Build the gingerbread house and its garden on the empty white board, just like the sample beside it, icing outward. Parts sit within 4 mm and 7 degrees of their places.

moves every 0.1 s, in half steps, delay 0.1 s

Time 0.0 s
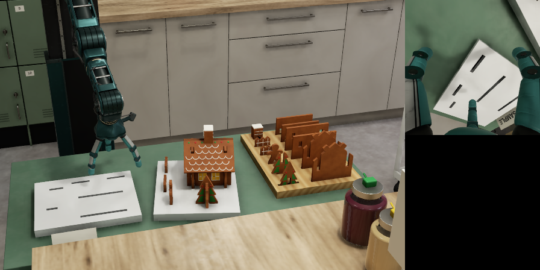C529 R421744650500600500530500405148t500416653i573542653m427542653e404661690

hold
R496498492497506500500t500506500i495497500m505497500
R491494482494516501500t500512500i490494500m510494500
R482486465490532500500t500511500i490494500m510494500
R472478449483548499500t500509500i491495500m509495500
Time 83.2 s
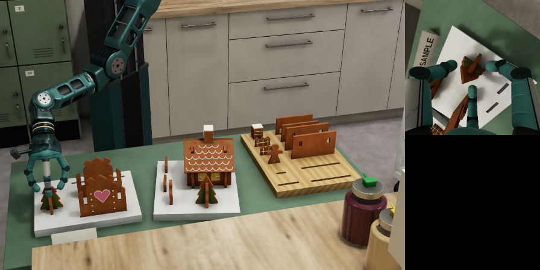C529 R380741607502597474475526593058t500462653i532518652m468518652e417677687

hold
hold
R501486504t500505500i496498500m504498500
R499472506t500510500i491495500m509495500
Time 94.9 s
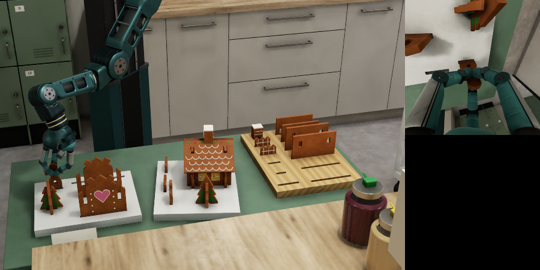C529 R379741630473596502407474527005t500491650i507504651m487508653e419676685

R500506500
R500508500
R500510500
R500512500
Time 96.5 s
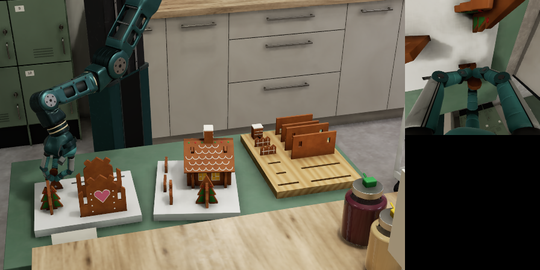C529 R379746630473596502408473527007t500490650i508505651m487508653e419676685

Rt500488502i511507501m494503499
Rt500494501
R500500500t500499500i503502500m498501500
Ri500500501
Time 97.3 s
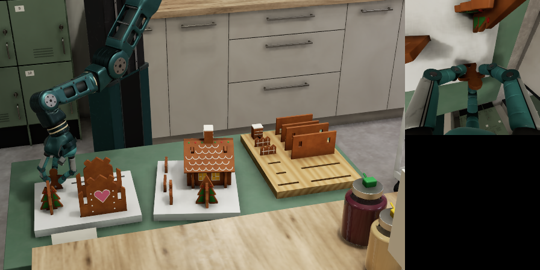C529 R379746630473596502408473527026t500479653i519511653m481511652e419676685

hold
hold
R504488501
R507474503
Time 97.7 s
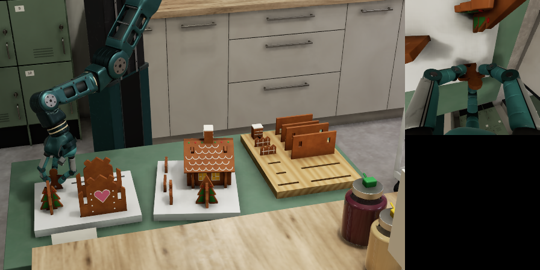C529 R379746630473596502408473527026t500479653i519511653m481511652e419676685

R511458504
R513450504500502498500
R515448505499512494500
R518452507496524489500
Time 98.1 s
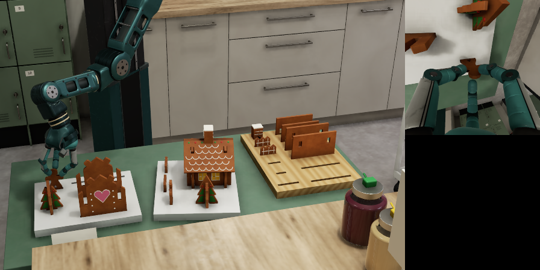C529 R381737631473596502408474529026t500479653i519511653m481511652e421679687

R527458515491542475500
R542466527489554463500
R565474543496558454500
R586484557505556448500
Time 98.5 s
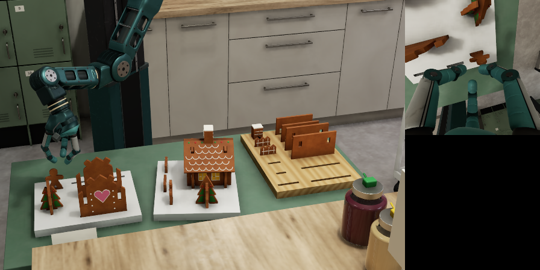C529 R389729634493600501418493557026t500479653i519511653m481511652e422683694

R599492565510548445500
R606500568515538448500
R608506570522530451500
R608508570524524453500
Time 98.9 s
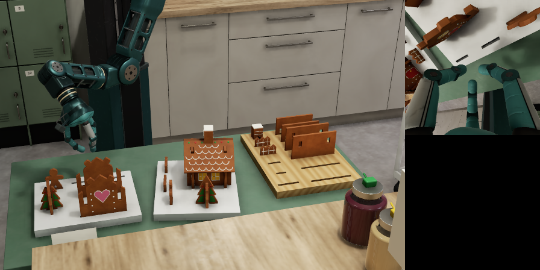C529 R410728648530595506441514580026t500479653i519511653m481511652e430691705

R608508570527520456500
R607510572527516458500
R607510572530512462500
R606510570530510464500
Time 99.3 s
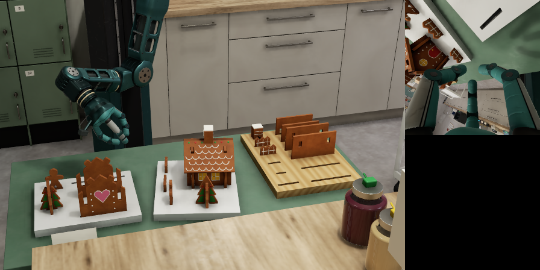C529 R433729663558580516457513589026t500479653i519511653m481511652e440696716

R607510572533506468500
R607508574533502470500
R605506574534498473500
R605504574532494476500
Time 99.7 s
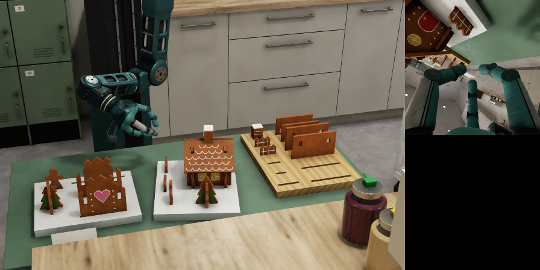C529 R456730678575560530462501593026t500479653i519511653m481511652e452699727

R604502577533488478500
R604500579531482480500
R602498579526476485500
R599496575519470490500
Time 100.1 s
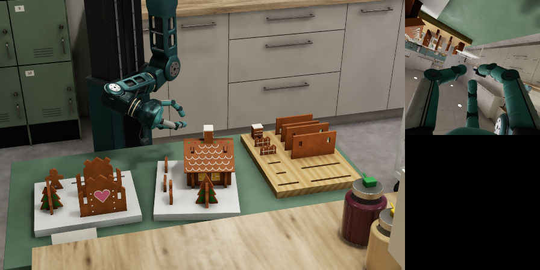C529 R477730694578540549452487587026t500479653i519511653m481511652e460699739

R587494565509464494500
R575490553499458494500
R566490537489456496500
R561488521483456497500
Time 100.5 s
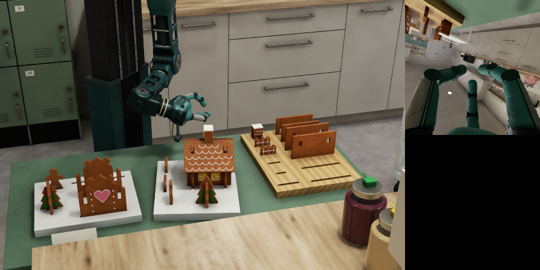C529 R494728708563534570430485570026t500479653i519511653m481511652e457698744

R559488513477456496500
R561486511475454494500
R567488508472452493500
R574488507470452493500
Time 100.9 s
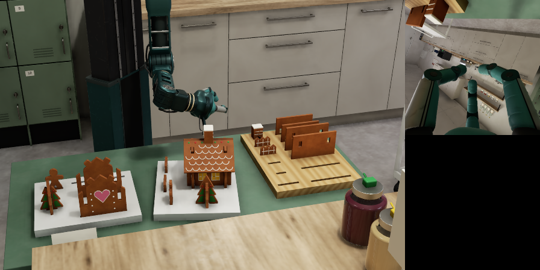C529 R506726713539544581411496545026t500479653i519511653m481511652e454699737

R585490507468452494500
R593490509466450492500
R604494511464450490500
R616498513462450491500
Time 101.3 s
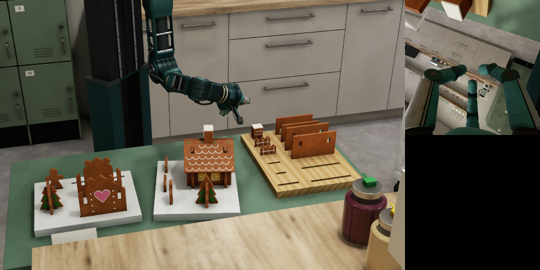C529 R522725715512561579401506510026t500479653i519511653m481511652e461699723

R627502517460450493500
R636504522457450496500
R637510524451450499500
R635514526447450500500
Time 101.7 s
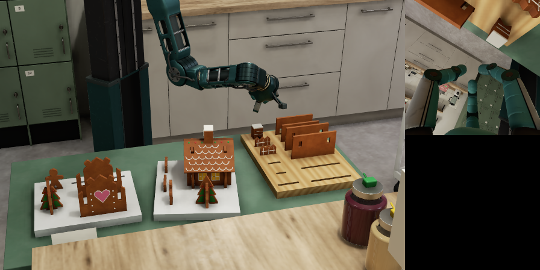C529 R547726719488580559404506473026t500479653i519511653m481511652e485692714

R622520524444450504500
R606524523440450507500
R577524518443452510500
R549522513449456511500
